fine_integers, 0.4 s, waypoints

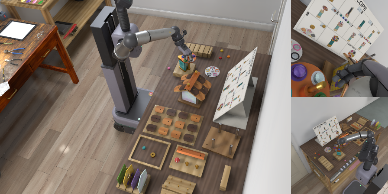R 505 -79 168, 0 0 -100, 86 -51 0, 28, tips 12 19 105, 20 60 106, 5 59 106, -8 33 55. Base. Camera 938 -1414 1527, -33 55 -77, 92 37 -13
50483,-7945,16827,27276,15549,34,2827,1197,1888,10488,1976,6017,10607,526,5933,10551,-816,3332,5460,0,0,0

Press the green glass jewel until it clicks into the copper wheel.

50571,-8051,16552,27264,15541,52,2861,1211,1945,10493,1982,6001,10507,522,5925,10547,-816,3340,5503,5,1,1
